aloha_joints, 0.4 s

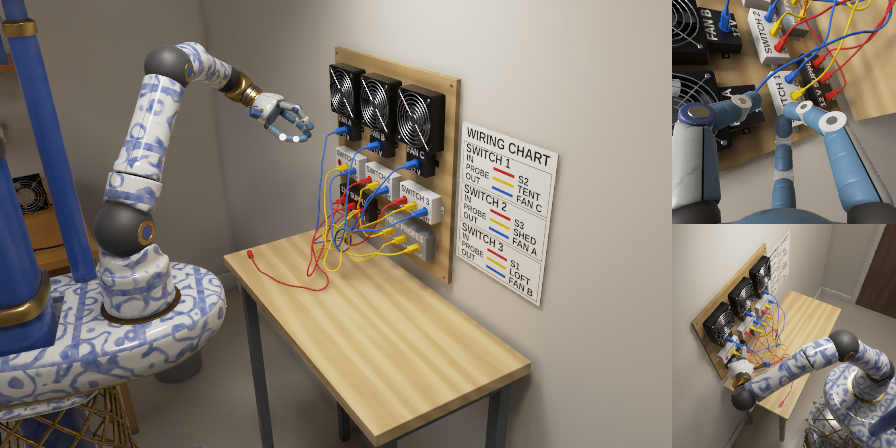R joints -50 34 14 80 -64 87 -44, 500 328 304, 68 -50 -54, -19 59 -79, 18, tips 0 -34 146, 7 4 147, -8 4 147. Torso joints 508. Base. Camera 179 -1123 771, 23 87 -44, 96 -28 -4
[-0.875, 0.587, 0.243, 1.388, -1.119, 1.518, -0.776, 0.12, 0.000, -0.034, 0.146, 0.007, 0.004, 0.147, -0.008, 0.004, 0.147, 0.508, 0.000, 0.000, 0.000]

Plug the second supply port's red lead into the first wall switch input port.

[-0.768, 0.369, 0.326, 1.679, -0.974, 1.212, -0.686, 0.12, 0.000, -0.034, 0.146, 0.007, 0.004, 0.146, -0.007, 0.004, 0.147, 0.508, 0.000, 0.000, 0.000]
